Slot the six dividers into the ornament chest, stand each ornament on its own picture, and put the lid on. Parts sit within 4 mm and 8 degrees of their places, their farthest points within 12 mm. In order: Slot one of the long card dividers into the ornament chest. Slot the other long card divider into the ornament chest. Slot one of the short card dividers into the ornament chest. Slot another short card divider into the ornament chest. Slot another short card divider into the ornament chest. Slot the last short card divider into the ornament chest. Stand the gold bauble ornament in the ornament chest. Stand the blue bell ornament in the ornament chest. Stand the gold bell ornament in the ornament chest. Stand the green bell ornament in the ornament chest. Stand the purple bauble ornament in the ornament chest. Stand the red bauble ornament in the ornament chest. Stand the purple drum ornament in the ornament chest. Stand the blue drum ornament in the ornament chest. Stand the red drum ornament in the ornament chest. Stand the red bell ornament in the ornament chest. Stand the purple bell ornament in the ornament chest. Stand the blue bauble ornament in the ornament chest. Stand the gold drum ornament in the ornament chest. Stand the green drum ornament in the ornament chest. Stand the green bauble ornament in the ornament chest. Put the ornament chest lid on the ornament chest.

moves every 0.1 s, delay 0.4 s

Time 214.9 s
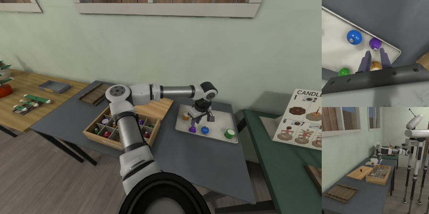C544 R546628347500600500411500454026e457566330

hold
hold
R500500500500500500497
hold
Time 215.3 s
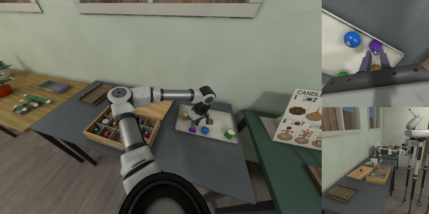C544 R546633347500600500411500455020e457568330

R500500500500500500497
hold
R500500500500500500497
hold
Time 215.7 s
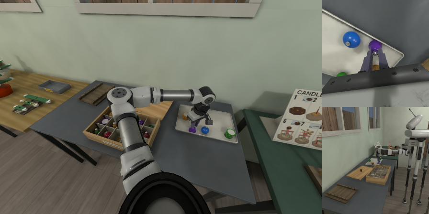C544 R546633347500600500411500455017e457568330

hold
R500500500500500500497
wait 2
R500490500
R500479500
R500463500
R496454499
R481457495
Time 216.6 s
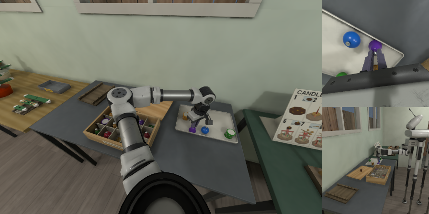C544 R546633347500600500411500455011e457568330

R465468491
R452483488
R446495486
R445500485499500500500
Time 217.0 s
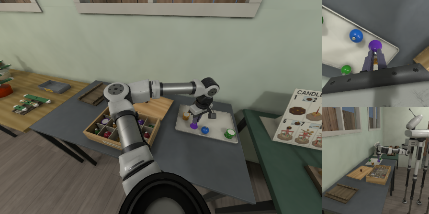C544 R545620347500600500411500455011e457562329

R445500486e454511459
R445500486
R444501485
R445500485
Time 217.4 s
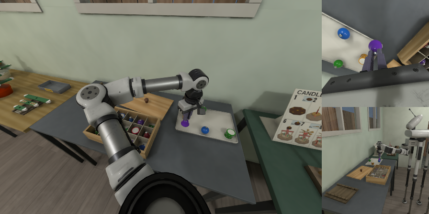C544 R527611343500600501411500455011e440558317

R445500485
R445500486
R444500486499500500500e479497440
R444500486e484494440
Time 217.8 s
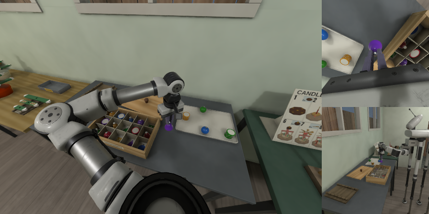C544 R504611337500600500411500455011e422563299

R445500485e488501443
R448503486e492507449
R453505488e497494452
R467507491e500491466
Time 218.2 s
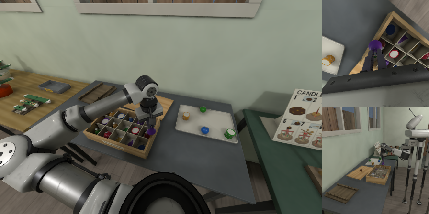C544 R480611331500600500411500455011e411566275

R481507495
R492507498
R496505500
hold
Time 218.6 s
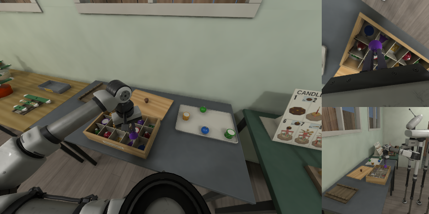C544 R459612325500600500411500455011e407566252

hold
R501500500
hold
hold
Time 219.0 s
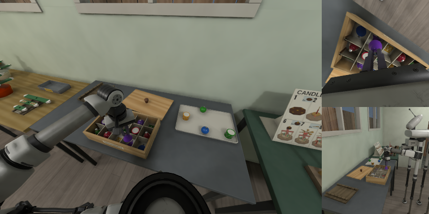C544 R453615324500600500411500455011e407566247

hold
R500509501
R500520501
R500530501
R500533500
R500529500
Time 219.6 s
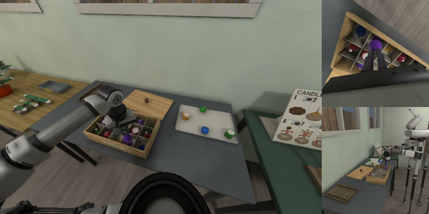C544 R453615324500600500411500455011e407566247

R500520500
R500511500
R500506499
hold
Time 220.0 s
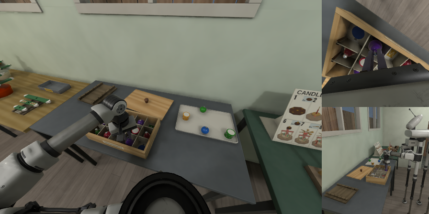C544 R453628324500600500411500455011e406572247

hold
hold
R500501500500500500508
hold
